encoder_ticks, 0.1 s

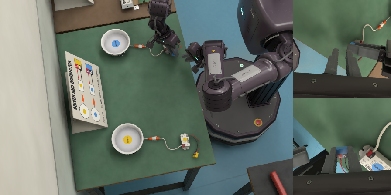R joints 100 29 -126 100 -44 28 -60, 398 -56 37, -32 36 -88, 59 -64 -48, 19. L joints 102 24 -125 134 -40 -42 46, 357 -5 75, 44 -37 -82, 54 -62 57, 14. Torso joints 732. Base. Camera 646 776 1735, -5 -35 -93, -98 18 -2
3181,2383,612,3184,1551,2371,1364,19,3211,2321,621,3571,1597,1570,2573,14,732,0,0,2048

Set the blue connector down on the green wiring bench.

3221,2299,607,3244,1497,2227,1423,0,3280,2402,635,3591,1494,1748,2609,14,732,0,0,2048
